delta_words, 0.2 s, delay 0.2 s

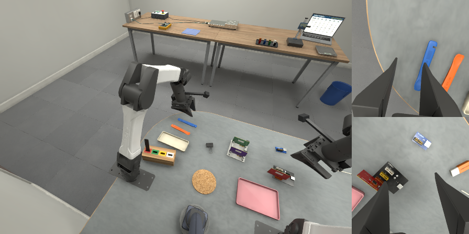R 481 515 285, 6 98 21, 85 -16 51, 75. L 91 580 548, 27 96 -6, -42 7 -90, 41. Camera 643, 0 75 66, 100 0 0

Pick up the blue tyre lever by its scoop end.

L left 51 down 23 near 4 tipnear 2 cw 3 tipleft 2 close 7
